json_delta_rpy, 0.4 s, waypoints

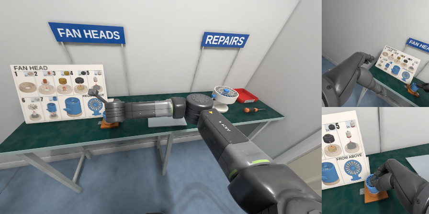R 640 18 85, 45 51 -74, 76 -64 2, 0, tips 20 41 123, 18 51 123, 6 44 66, -10 40 59, -21 40 54. L 376 437 286, 58 -64 -50, -80 -56 -22, 96, tips 15 12 123, 21 -106 124, 4 -106 125, -13 -107 122, -28 -104 102. Base. Head -25 32. Camera 145 -37 484, 69 -35 -63, -41 -91 6

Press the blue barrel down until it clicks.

{"right": {"position": {"x": -4.6, "y": 2.1, "z": -5.0}, "rotation": {"roll": -1.1, "pitch": 2.4, "yaw": 0.2}, "thumb": {"thumb_x": -4.4, "thumb_y": -2.4, "thumb_z": 0.0}, "index": {"index_x": -1.4, "index_y": 4.7, "index_z": 1.0}, "middle": {"middle_x": 0.0, "middle_y": -0.1, "middle_z": -1.1}, "ring": {"ring_x": -0.1, "ring_y": 0.9, "ring_z": -1.4}, "little": {"little_x": 0.3, "little_y": 0.2, "little_z": -0.7}}, "left": {"position": {"x": 2.6, "y": 1.0, "z": 0.0}, "rotation": {"roll": 0.0, "pitch": 0.1, "yaw": 0.0}}, "base": {"forward": -0.1, "left": -0.4, "turn_left": 0.1}}
